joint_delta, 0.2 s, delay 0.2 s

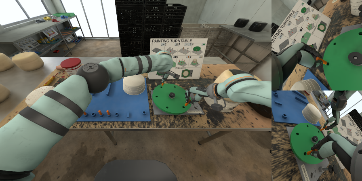R joints 54 100 -51 132 91 -51 41, 421 -277 978, 0 0 -100, 87 50 0, 3, tips 13 29 105, 20 42 105, 5 47 105. L joints 105 6 -83 51 92 -64 62, 581 -180 977, 0 0 -100, -87 50 0, 3, tips 13 -31 104, 20 -48 105, 5 -45 106. Torso joints 238. Base. Head 0 40. Camera 147 -3 1361, 67 0 -74, 0 -100 0

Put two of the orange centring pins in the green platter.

R503494500502496493510497t502511496i499498499m500496498 L498507499511497500505497t500488495i498507497m500506497 E500500
